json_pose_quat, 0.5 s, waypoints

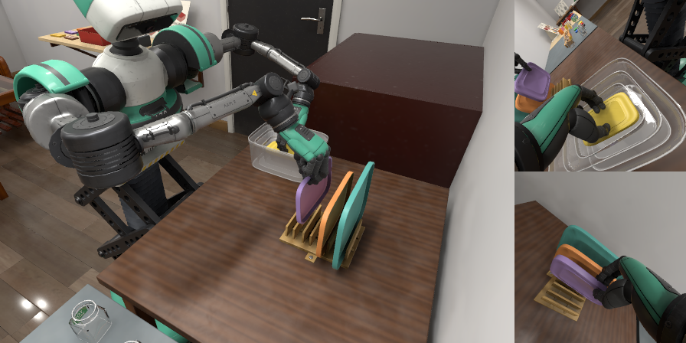R 551 20 987, 4 0 -100, 100 1 4, 0, tips 15 38 123, 23 52 124, 5 51 124, -10 43 56, -22 42 51. L 368 299 872, 0 0 -100, 2 100 0, 29, tips 16 -25 124, 24 -69 125, 6 -69 125, -10 -40 66, -21 -39 60. Base. Camera 740 -557 1427, -40 71 -58, 87 49 0
{"right": {"position": [0.551, 0.020, 0.987], "rotation": [0.014, 0.705, 0.709, 0.012], "gripper": 0.000, "thumb": [0.015, 0.038, 0.123], "index": [0.023, 0.052, 0.124], "middle": [0.005, 0.051, 0.124], "ring": [-0.010, 0.043, 0.056], "little": [-0.022, 0.042, 0.051]}, "left": {"position": [0.368, 0.299, 0.872], "rotation": [0.002, 0.011, 1.000, -0.001], "gripper": 0.029, "thumb": [0.016, -0.025, 0.124], "index": [0.024, -0.069, 0.125], "middle": [0.006, -0.069, 0.125], "ring": [-0.010, -0.040, 0.066], "little": [-0.021, -0.039, 0.060]}, "base": [0.000, 0.000, 0.000]}

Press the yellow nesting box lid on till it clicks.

{"right": {"position": [0.551, 0.021, 0.986], "thumb": [0.016, 0.057, 0.115], "index": [0.022, 0.046, 0.122], "middle": [0.005, 0.044, 0.120], "little": [-0.021, 0.042, 0.051]}, "left": {"position": [0.368, 0.303, 0.862], "rotation": [0.001, 0.011, 1.000, 0.000], "gripper": 0.030, "thumb": [0.015, -0.023, 0.124], "index": [0.024, -0.069, 0.126], "little": [-0.021, -0.039, 0.059]}}
